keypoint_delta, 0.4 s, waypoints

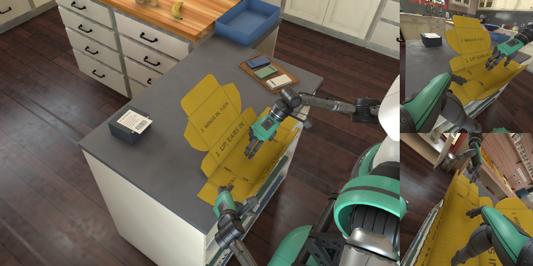R 221 978 769, -8 99 10, -76 0 -65, 96, tips 15 -12 123, 23 105 124, 6 107 125, -10 40 66, -21 39 59. L 130 969 538, 56 72 41, 59 0 -80, 96, tips 15 12 123, 24 -104 125, 7 -106 125, -10 -40 66, -22 -39 60. Base. Camera 1871, 0 76 65, 100 0 0

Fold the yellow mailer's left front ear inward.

R493522512499499503491498513t500501500i500500500m500500500r500500499l499500500 L491504527493508492497507494t500499500i501498499m500500501r501499500l501500499 B500499500
